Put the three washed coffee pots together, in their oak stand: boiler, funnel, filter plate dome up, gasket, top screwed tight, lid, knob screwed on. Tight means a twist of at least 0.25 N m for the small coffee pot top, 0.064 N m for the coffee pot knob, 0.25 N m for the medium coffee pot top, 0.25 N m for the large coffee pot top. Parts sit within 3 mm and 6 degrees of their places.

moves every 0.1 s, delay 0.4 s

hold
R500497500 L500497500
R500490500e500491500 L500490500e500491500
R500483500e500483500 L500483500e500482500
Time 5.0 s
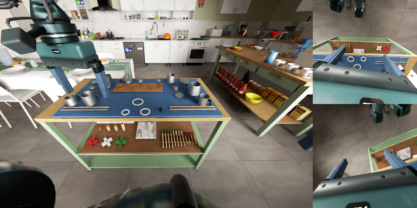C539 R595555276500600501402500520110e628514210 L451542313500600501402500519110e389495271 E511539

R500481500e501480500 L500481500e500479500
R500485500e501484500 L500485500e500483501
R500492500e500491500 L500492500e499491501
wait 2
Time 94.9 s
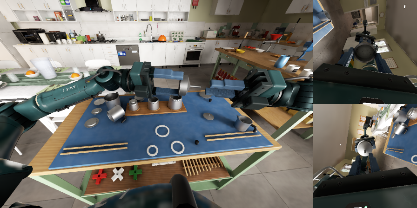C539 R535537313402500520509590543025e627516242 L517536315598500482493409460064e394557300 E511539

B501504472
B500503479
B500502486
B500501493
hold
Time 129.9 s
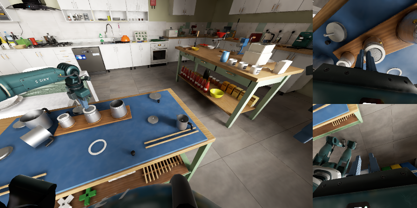C539 R593558287500600500597500525025e611487215 L399599365492600504591509460009e383537291 E511539

L500499500
L501493500
L504487500500499500500
L512485499500496500500
L523487498500493499540
L539491496500489499540
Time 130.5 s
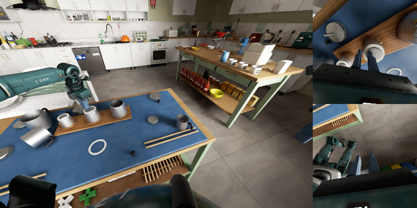C539 R593558287500600500597500525025e611487215 L399598365492600504591509460018e383537291 E511539

L553494495501485499540e511493512
L561497493501482499540e515492516
L563499493501481498540e519492519
L565500493501481498532e523495522
L564500494501481498500e526496523
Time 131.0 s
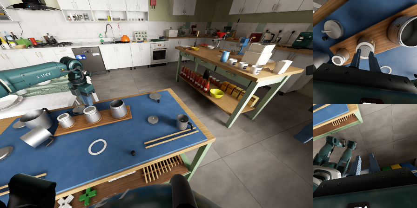C539 R593558287500600500597500525025e611487216 L409592364492600503595508469029e384535293 E511539

L565500493501481498500e530495524
L565501493500480498500e534495524
L566502493500480498500
L564504494501481498500
L565504493501481498500
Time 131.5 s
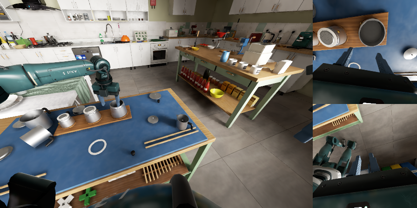C539 R593558287500600500597500525025e611487215 L442591360494600503600506502074e395531303 E511539

L565504493500480498500
L564504493500480498500
L565505494501481498500
L565504494501481498500e554499508
L565504493500481499500
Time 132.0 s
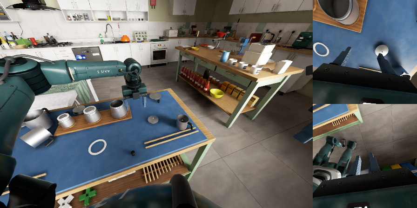C539 R593558287500600500597500525025e611487216 L477593356496600502593503537079e416530315 E511539

L564504494500481499500
L562505493500482498500
L552505495501484498500
L541506496501488499500
L525506498500492499500
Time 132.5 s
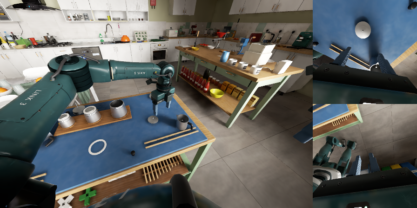C539 R593558287500600500597500525025e611487216 L515595352498600500571501570079e452532320 E511539

L513505499500496499500
L504503500
hold
hold
hold
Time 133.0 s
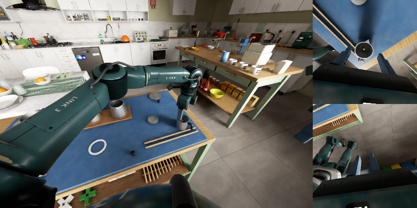C539 R593558287500600500597500525025e611487216 L536598349500600500554501584079e469535317 E511539

hold
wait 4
L498506498
L497512496
L498517497
L499518499
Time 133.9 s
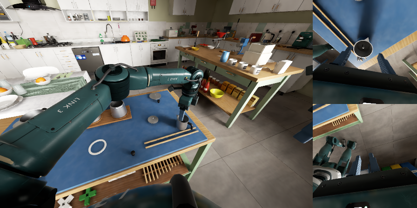C539 R593558287500600500597500525025e611487216 L537599349500600500553500585079e470536317 E511539

L500515499
L500510499
L500505500
hold
L500500500
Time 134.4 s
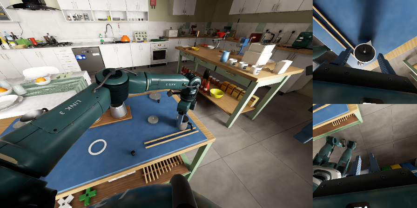C539 R593558287500600500597500525025e611487215 L536606348500600500553500585079e469539317 E511539

L500500500500500500460
L500500500500500500460
L500500500500500500460
L500500500500500500460
L500500500500500500490
L500500500500500500490
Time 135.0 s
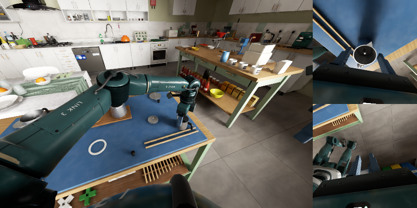C539 R593558287500600500597500525025e611487216 L536608348500600500553500585078e469540318 E511539

L500500500500500500490
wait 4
L499493500
L497486500500501500500
L489480500500506500500
L478480501500511500500
L461482502500518500500
L448483502499525500500
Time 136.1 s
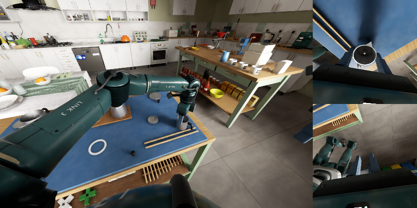C539 R593558287500600500597500525025e611487215 L536607348500600500553500585063e469540318 E511539

L440484502499530500500
L437484502499531500500
L437484503499531501500
L436483503500532501500
L436483502500532500500
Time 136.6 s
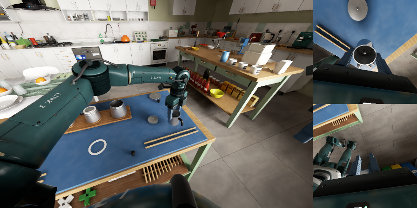C539 R593558287499600500597500525025e611487215 L521597349500600500574499568063e451533321 E511539

L436483502499531500500
L436484503499531500500
L437484503499531501500e456497476
L436484503500531501500e459499474
L437486502500531500500e462500472
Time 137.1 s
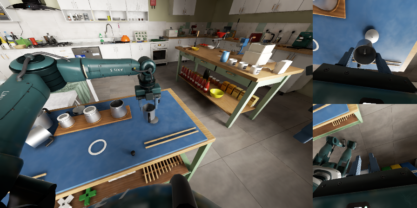C539 R593558287499600500597500525025e611487215 L487589350501600501599499516063e420529316 E511539

L436491502499532500500
L436495503499533500500
L436498503500533500500
L435499502500532500500
L435499502500532501500
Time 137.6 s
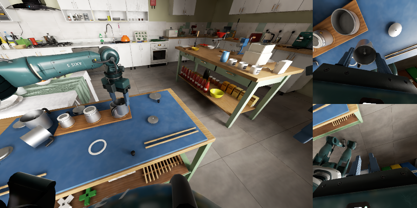C539 R593558287500600500597500525025e611487215 L450580352501600500589499455063e392529300 E511539

L436499503500532501500
L435499503499533500500
L436499503499533500500
L435499503500533500500e493500488
L436498502500532500500
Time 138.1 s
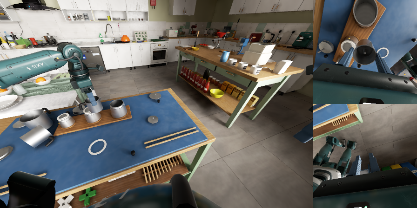C539 R593558287500600500597500525025e611487215 L419579353501600500554500416063e382534289 E511539

L438498503500531501500
L441499503500530501500
L450501503500526500500
L461504502501520500500
L475512502501514501500
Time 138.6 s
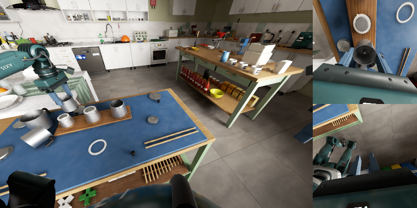C539 R593558287500600500597500525025e611487216 L384579355501600499497500400063e377536282 E511539

L487518502500508501500
L495517502
L499512501
hold
hold
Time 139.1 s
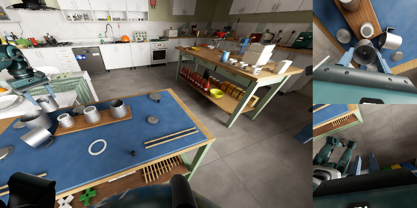C539 R593558287500600500597500525025e611487216 L360582356500600500456500410063e378537284 E511539

hold
L500500500
hold
hold
hold
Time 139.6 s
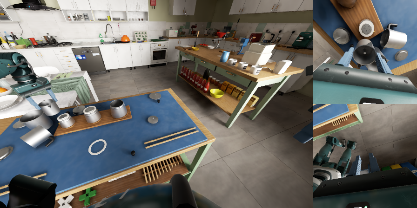C539 R593558287500600500597500525025e611487215 L359587356500600500455500411063e378537284 E511539

L508500497
L518502494
L528503490
L533505488
L527505490
L516504494
L507506498
L502509500
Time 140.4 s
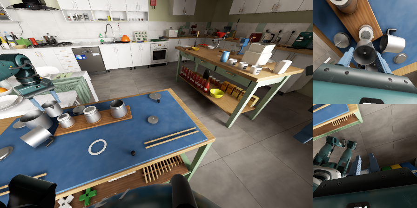C539 R593558287500600500597500525025e611487216 L365588354500600500455500411063e376538280 E511539

L500510500
L500509500
L500505500
hold
hold
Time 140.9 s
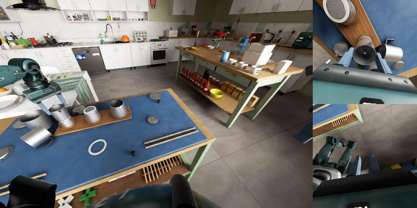C539 R593558287500600500597500525025e611487216 L373591351500600499455500411063e374540276 E511539

L500504500500517500500
L500506500500534500500
L500506499499542500500
L500506500499543499500
L500505500499543499500e501498500
